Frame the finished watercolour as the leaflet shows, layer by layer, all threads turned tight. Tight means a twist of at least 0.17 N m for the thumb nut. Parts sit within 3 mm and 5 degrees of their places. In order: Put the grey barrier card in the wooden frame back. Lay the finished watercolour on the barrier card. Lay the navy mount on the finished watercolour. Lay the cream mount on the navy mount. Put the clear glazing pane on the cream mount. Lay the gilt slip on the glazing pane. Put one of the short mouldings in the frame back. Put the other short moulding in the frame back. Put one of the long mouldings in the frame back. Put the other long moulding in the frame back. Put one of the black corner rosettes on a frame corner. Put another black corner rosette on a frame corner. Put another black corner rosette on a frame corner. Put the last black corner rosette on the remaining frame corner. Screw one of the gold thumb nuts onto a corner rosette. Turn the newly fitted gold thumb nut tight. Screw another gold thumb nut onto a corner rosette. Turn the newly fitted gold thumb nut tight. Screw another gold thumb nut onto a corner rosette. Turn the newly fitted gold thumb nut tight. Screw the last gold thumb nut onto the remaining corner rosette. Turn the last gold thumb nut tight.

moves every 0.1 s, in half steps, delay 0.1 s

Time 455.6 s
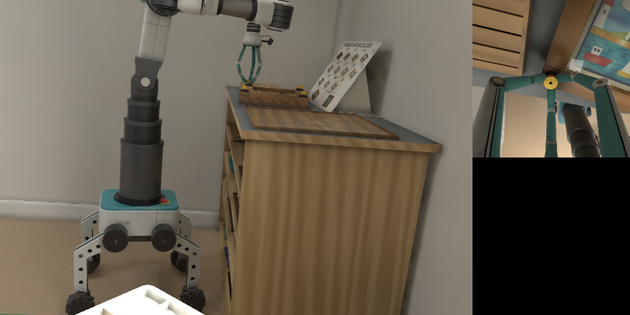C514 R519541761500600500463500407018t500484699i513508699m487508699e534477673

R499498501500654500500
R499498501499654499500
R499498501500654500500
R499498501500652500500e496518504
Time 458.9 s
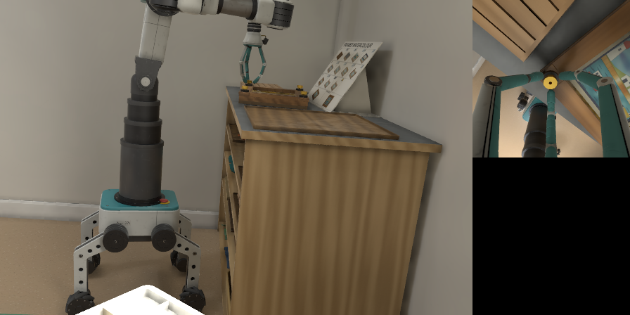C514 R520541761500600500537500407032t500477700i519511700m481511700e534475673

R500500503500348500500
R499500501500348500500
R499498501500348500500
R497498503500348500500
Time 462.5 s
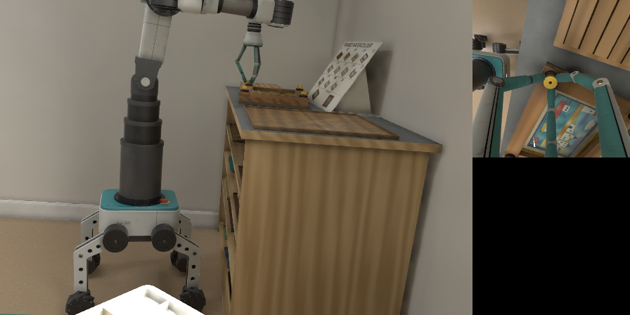C514 R520541761500600500596500472018t500483699i513508699m488507699e534474673

R497498500500654500500m514490494
R497498500499652499500e499514501
R497498500499654499500
R499498501499654499500
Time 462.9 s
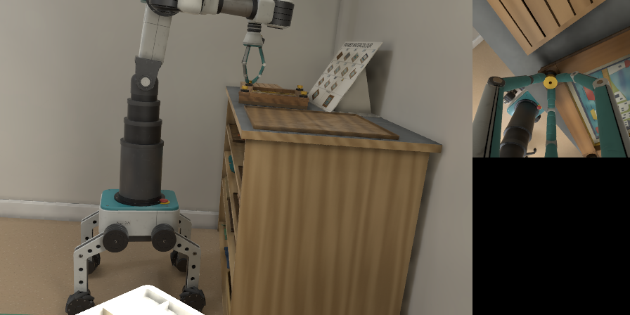C514 R520541761500600500539500408018t500483699i513508699m488507699e534475673

R499498501501654499500
R497498503501652499500
R497498503500652500500
R497498503500654500500
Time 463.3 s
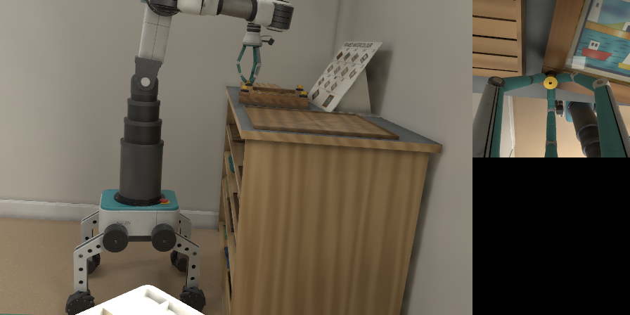C514 R519541761500600500453500412018t500483699i513508699m487507699e534477673

R499498501500654500500
R499498501499654499500i485489494
R499498501500654500500
R500498503500654500500
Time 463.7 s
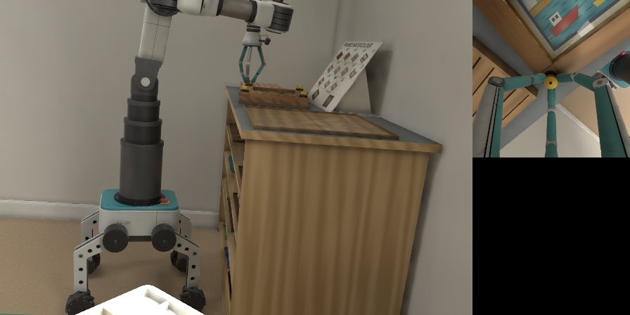C514 R519541761500600500402500481018t500483699i513509699m487508699e534479674

R500498503500654500500e496520504
R500498503500652500500
R499498501500652500500
R499498501500626500500
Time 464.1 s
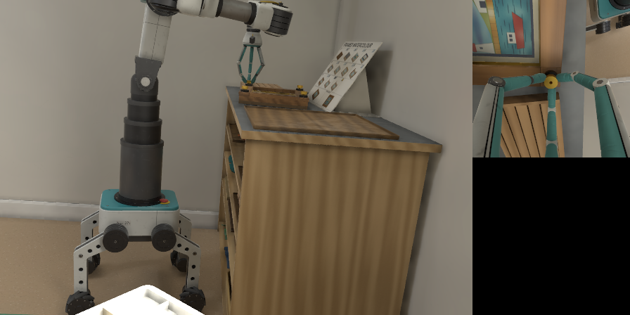C514 R519541761500600500423500564018t500483699i514508700m488508699e533481674

R499496501500580500500m513488494
Rt500510497i486491495m510489495
Rt500508498i488493496m508491496
hold
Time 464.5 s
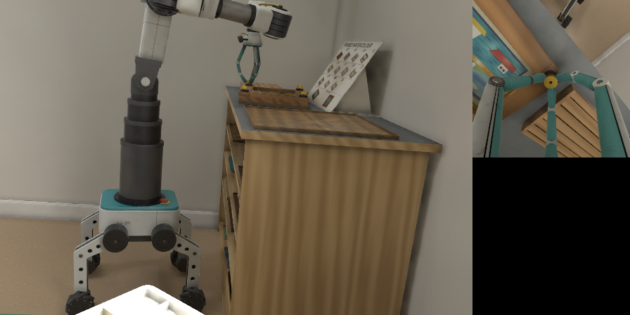C514 R520541762500600500469500595018t500483699i514508700m488508699e533483674

hold
R497498500499496499500t500505499i494496498m504496498
R497498500499486499500t500501500i499500500m501500500
R497498500500446500500t500499500i501500500m499500500
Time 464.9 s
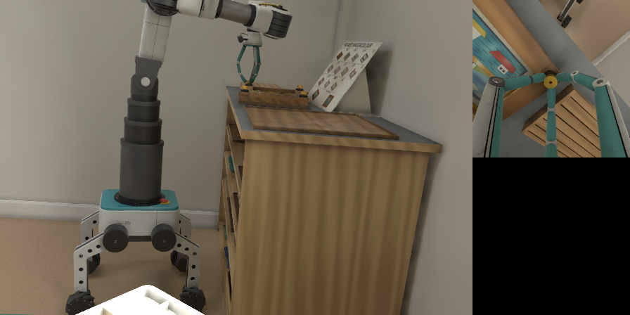C514 R519541762500600500469500595020t500482700i514508700m487508699e533483675

R497498500500404500500t500498500i501501500m499501500
R499500499500370500500i502501500m499501500
R497498500500356500500t500497500i502501500m498502500
R497500500500352500500i504502500m495503500
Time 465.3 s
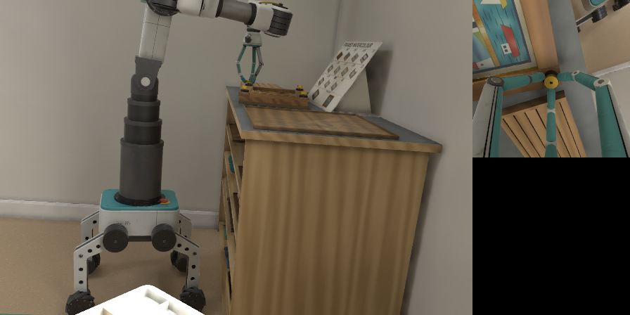C514 R520541761500600500425500566024t500480700i516510700m485509700e533481674

R497498500500352500500
R497498500500352500500
R497498500499352499500i501500499m499500500
R497498500499352499500
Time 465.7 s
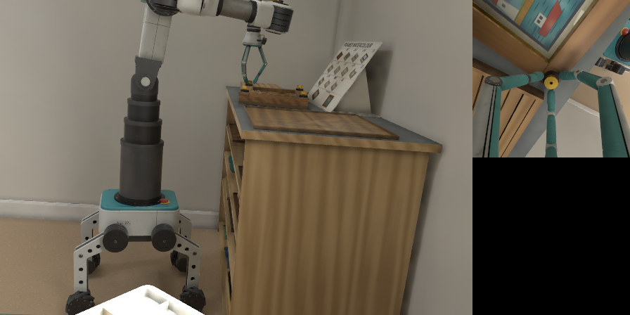C514 R519541761500600500401500486032t500478700i519511700m480511700e534479674

R497498500500352500500
R500498500500352500500
R500500500500352500500
R500498500500352500500
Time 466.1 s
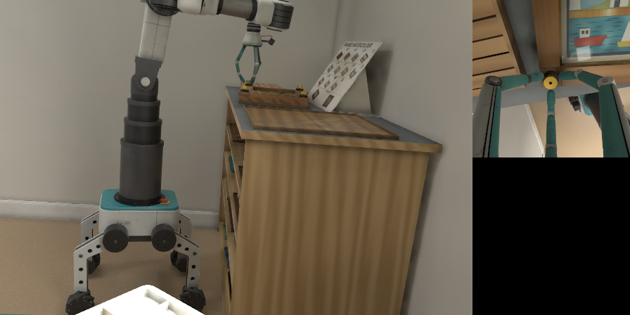C514 R520541761500600500446500416032t500478700i520511699m480511700e534477673

R499498501500352500500
R499498501500352500500
R499500501500352500500e500502500
R500498503500352500500
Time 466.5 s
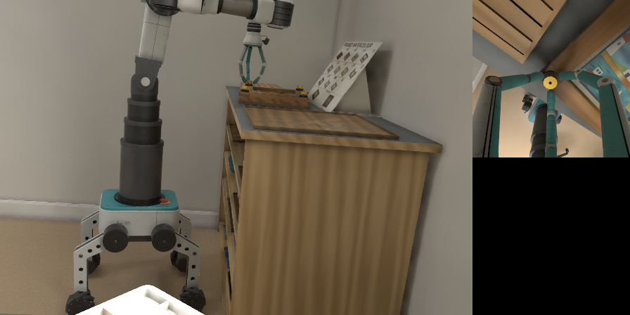C514 R520541761500600500529500404032t500478700i520511699m480511700e534475673

R500498503500352500500
R500498503500352500500
R497498503500352500500
R497498503500352500500
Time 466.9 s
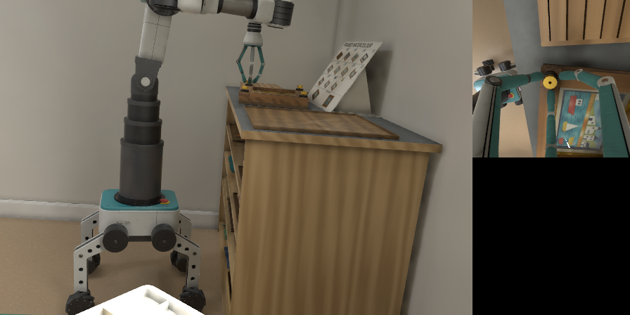C514 R520541761500600500591500459032t500478700i520511699m480511700e534474673

R497498503500352500500
R497498503500352500500
R497498503500352500500
R497498503500352500500
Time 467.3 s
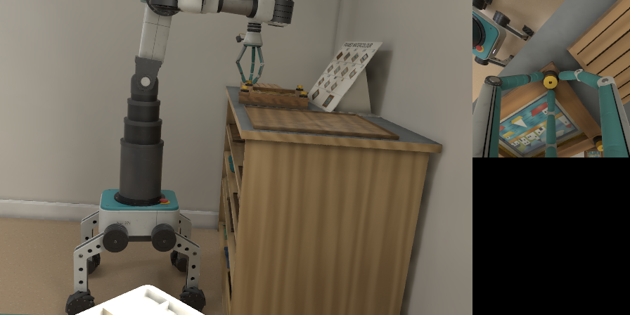C514 R520541761500600500591500543032t500478700i520511699m480511700e534473673

R497500503500360500500
R497500503499400499500
hold
hold
